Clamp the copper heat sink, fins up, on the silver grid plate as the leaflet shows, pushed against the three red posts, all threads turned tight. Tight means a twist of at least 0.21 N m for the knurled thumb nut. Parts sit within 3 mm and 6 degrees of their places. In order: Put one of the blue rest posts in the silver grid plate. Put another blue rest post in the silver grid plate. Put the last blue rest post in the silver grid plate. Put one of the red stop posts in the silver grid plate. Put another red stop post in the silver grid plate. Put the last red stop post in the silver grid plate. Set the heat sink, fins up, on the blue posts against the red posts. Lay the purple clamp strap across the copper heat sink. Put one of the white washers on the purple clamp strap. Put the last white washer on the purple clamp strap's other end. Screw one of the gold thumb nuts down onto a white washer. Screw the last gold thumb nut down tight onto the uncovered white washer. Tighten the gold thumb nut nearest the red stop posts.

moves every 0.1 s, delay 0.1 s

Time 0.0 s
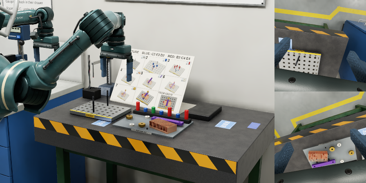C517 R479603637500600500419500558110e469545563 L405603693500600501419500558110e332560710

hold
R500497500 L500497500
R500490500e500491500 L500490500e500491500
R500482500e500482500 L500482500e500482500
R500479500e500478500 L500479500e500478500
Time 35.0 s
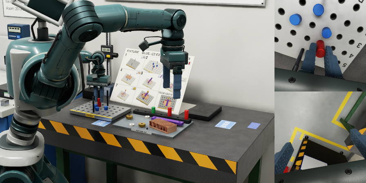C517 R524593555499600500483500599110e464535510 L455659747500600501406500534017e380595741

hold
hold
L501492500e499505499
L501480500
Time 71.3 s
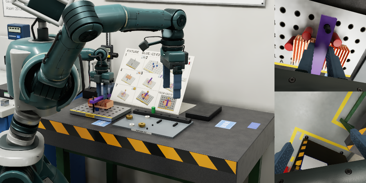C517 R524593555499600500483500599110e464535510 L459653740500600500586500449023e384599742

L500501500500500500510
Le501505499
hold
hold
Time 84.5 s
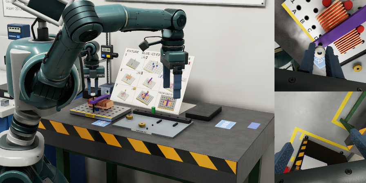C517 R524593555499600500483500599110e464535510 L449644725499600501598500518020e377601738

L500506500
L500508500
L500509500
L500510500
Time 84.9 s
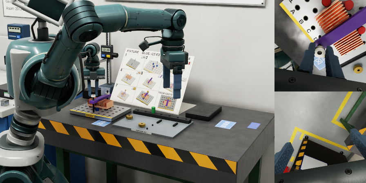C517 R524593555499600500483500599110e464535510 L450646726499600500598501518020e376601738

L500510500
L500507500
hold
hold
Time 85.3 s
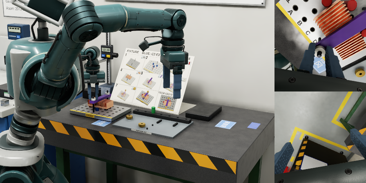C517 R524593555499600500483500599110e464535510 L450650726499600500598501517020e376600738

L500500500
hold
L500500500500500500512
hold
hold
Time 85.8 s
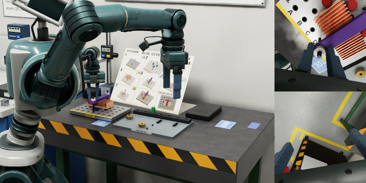C517 R524593555499600500483500599110e464535510 L450650726499600500598501518029e376600737

hold
L501493500
L503480499500499500500e506503503
L514476495500496500500
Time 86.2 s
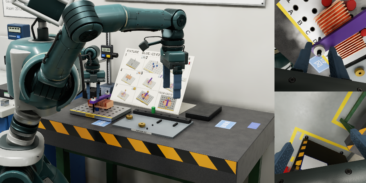C517 R524593555499600500483500599110e464535510 L450648725499600500598501518032e376600738

L531482488500493500500
L544494484500490500500
L548507482500489500500
L548516482499489500500
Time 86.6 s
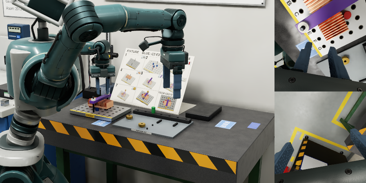C517 R524593555499600500483500599110e464535510 L464642720500600500596500529032e391594745

L547520482499490500500
L546523483500490499500
L545526483500489499500e559482497
L536527486500491499500e549488494
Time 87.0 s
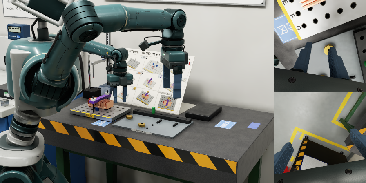C517 R524593555500600500483500599110e464535510 L484651712500600500590500543032e416583749

L523526492
L510520497
L503510499499499499500
hold
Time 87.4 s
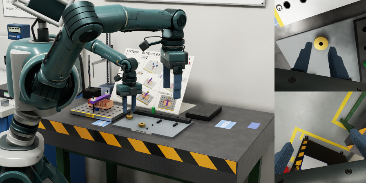C517 R524593555499600500483500599110e464535510 L492660709500600500587500548032e432581746

L500500500500500500500
hold
hold
L500505502500500500509
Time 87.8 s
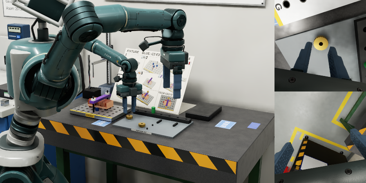C517 R524593555499600500483500599110e464535510 L493660709500600500587500549032e432581746

L500511503
L500513502
L500511500
L500509500
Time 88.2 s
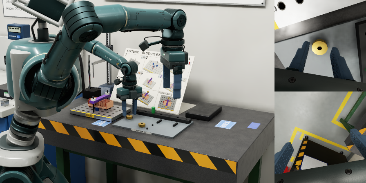C517 R524593555499600500483500599110e464535510 L493665709500600500587500549041e433582746

L500507500e501507500
L500504500
hold
hold
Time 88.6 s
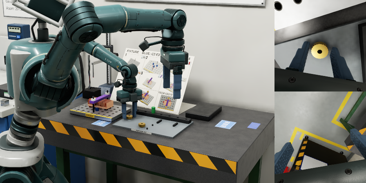C517 R524593555499600500483500599110e464536510 L492667710500600500587500549041e433584746

hold
L500500500500500500460
hold
hold
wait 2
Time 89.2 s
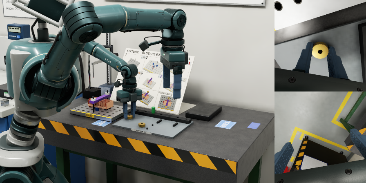C517 R524593555499600500483500599110e464535510 L492667709500600500587500549027e433584746

hold
L499494501500499500500
L498482504500498500500
L493473511500493500500
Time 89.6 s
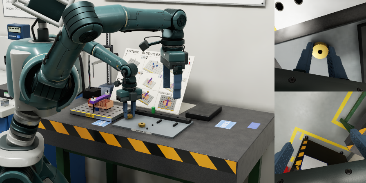C517 R524593555499600500483500599110e464535510 L492665710500600500587500550027e433584746

L485472521500487500500
L479475529500483500500
L477478533501483500500
L476480534501483501500
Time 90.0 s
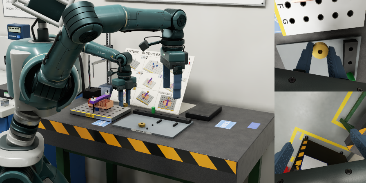C517 R524593555499600500483500599110e464535510 L486654720501600500575500566027e420584748

L477480534500482501500
L476480535500482500500
L476481535501482500500
L476482535501482501500
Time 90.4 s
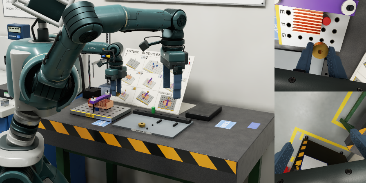C517 R524593555499600500483500599110e464535510 L475645735500600500556500583027e403588748

L476483535500482501500
L480491529500486500500
L486504520501493500500
L492510511501498501500
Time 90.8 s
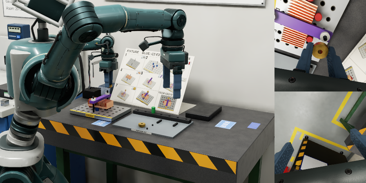C517 R524593555499600500483500599110e464535510 L466640748500600500535500594027e392592745

L497507505
L500502501500500500500
hold
hold
hold
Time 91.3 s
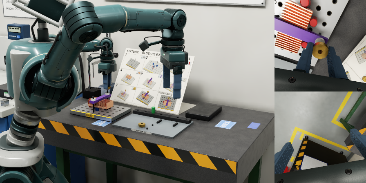C517 R524593555499600500483500599110e464535510 L465643750499600501534499594027e390593745

L500501500500500499500
L500502500
L500504499
L500505499
L500506500
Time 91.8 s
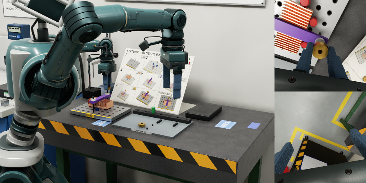C517 R524593555499600500483500599110e464535510 L465644750500600501534499594027e390593745

L500507500
L500506500
hold
hold
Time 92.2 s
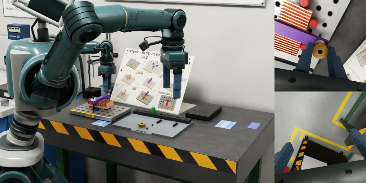C517 R524593555499600500483500599110e464535510 L465646750500600501534499594027e390593745

L500501500500524500500e499503499
L500501500500549500500
L500501499500559500500
L500501499500560500500e500501500
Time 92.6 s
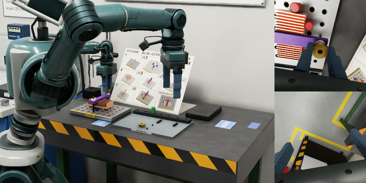C517 R524593555500600500483500599110e464535510 L465646750500600501564499577027e390593745

L500501499500560500500
L500501499500560500500
L500501499500560500500
L500501499500560500500e501501500
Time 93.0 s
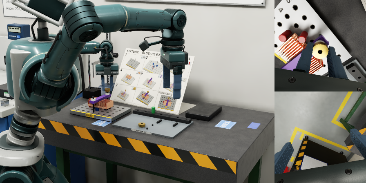C517 R524593555499600500483500599110e464535510 L465646750500600500600500499027e390593745

L499501499500560500500
L499501499500560500500
L499501499500560500500e500499500
L499501499500560500500
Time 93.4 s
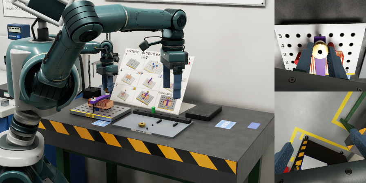C517 R524593555499600500483500599110e464535510 L465646750500600500563500422027e390593745

L499501499500560500500
L499501500500560500500e498502499
L499501500500560500500
L499501500500560500500
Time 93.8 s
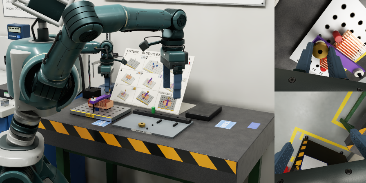C517 R524593555499600500483500599110e464535510 L465646750500600500480500402027e390593745

L499501500500560500500
L499501500500560500500e497503499
L499501501500559500500
L499501501500559500500
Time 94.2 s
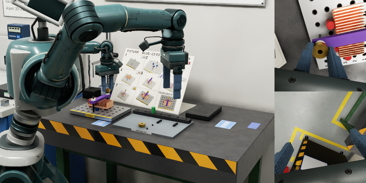C517 R524593555499600500483500599110e464535510 L465646750499600500411500454027e390592745

L499501501500560499500
L500501501500560499500e497502499
L500501501500560499500
L500501501500560500500
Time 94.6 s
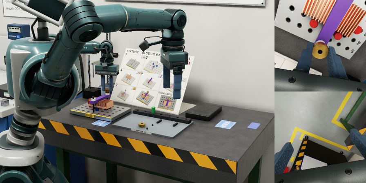C517 R524593555499600500483500599110e464535510 L465646750500600501408499539027e390592745

L500501501500560500500
L500501501500556499500e498502499
L500501500500535499500
L500501500500513500500
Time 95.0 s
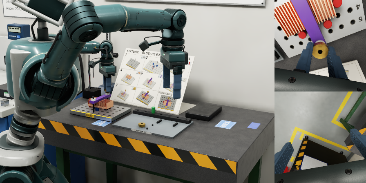C517 R524593555499600500483500599110e464535510 L465646750500600501470499595027e390592745

hold
hold
L500501500500475500510
L500501500500450500509
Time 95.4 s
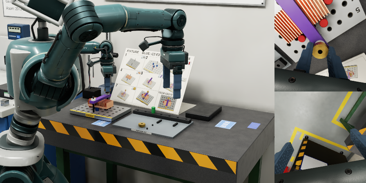C517 R524593555499600500483500599110e464535510 L465646750500600501481499598027e390592745

L500501500500439500500e501501500
L501500500500439500500
L501499500500439500500
L500499500500439500500e501501500
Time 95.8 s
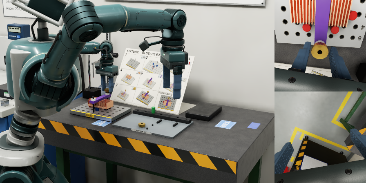C517 R524593555499600500483500599110e464535510 L465647750500600501416499555036e390592745

L500500500500440500500
L500500500500439500500
L500500500500439500500e501501500
L500500500500440499500
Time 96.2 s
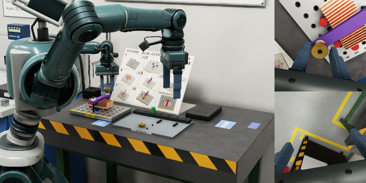C517 R524593555499600500483500599110e464535510 L465646750499600501405500468036e390592745

L500500500500439499500
L500500500500439500500e501501500
L500500500499440500500
L501500500500440500500
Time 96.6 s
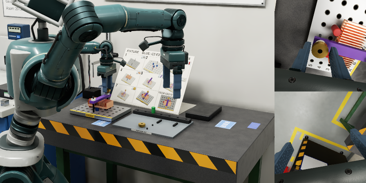C517 R524593555499600500483500599110e464535510 L465646750500600501465501406036e390593745

L500500500500439500500e502500500
L500500499500439500500
L500500500500439500500e501502500
L500501500500439500500
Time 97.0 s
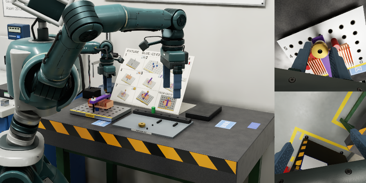C517 R524593555499600500483500599110e464535510 L465646750500600501551500414036e390593745

L500500500500439500500
L500500500499439500500e499502499
L501500500499439500500
L501500500500439500500
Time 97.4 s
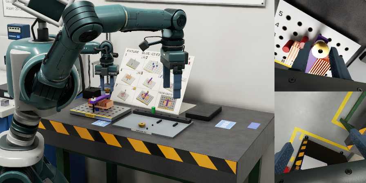C517 R524593555499600500483500599110e464535510 L465646750500600500599500487036e390593745

L499501499500439501500e499501500
L500500500500439500500
L500500500500439500500
L500500500500443500500e501501500
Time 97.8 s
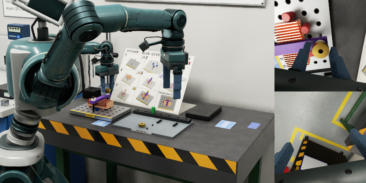C517 R524593555499600500483500599110e464535510 L465647750500600501572500569036e390593745

L500500500500465500500
L500500500500487500500
hold
hold
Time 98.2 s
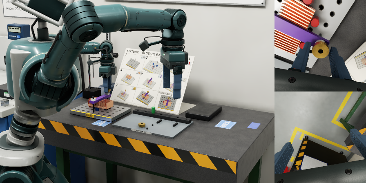C517 R524593555499600500483500599110e464535510 L465647750500600501526499597036e390594745

L500500500500525500485
L500500500500550500500
L500500500500560500500e501500500
L500500499500560500500
